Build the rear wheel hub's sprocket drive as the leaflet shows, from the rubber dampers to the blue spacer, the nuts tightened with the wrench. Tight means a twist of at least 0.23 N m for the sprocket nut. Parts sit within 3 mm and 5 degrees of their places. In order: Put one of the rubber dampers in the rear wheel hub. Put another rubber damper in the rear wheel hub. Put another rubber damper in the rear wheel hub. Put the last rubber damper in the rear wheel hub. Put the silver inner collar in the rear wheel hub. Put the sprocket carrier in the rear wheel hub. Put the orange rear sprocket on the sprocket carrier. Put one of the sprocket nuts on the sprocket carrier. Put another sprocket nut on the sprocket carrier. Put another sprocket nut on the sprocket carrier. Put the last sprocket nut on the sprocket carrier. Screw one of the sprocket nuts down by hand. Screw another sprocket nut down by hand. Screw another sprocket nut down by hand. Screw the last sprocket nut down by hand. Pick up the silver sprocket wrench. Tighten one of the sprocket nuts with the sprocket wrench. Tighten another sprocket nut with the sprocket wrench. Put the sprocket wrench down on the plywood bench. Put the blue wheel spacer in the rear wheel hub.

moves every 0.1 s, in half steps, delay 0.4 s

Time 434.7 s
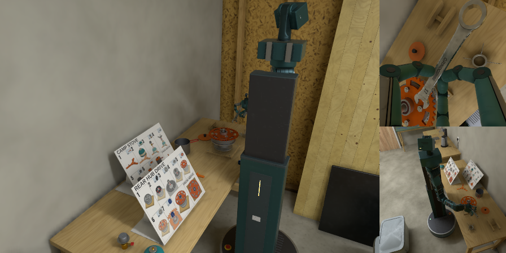C525 R589696720463579548579554472009t500477638i506503635m493504636e619678624

R574452538496526479500
R561464528499522484500
R546480515501516488500
R526490505502508494500
hold
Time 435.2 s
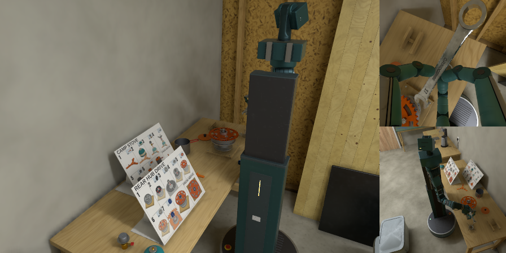C525 R612682729492582557579540454009t500477638i506503635m493504636e622676632

R500498500501500498500
hold
R499500502501500498500
R505500504503498492500
R511496506505496486500
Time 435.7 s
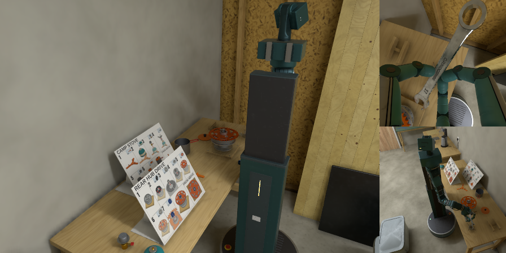C525 R619679731501582558578536449009t500477638i506503635m493504636e623675635

R516492509510494477500
R522490514513492470500
R526488519516490462500
R527482520518488453500
R526476522520484447500
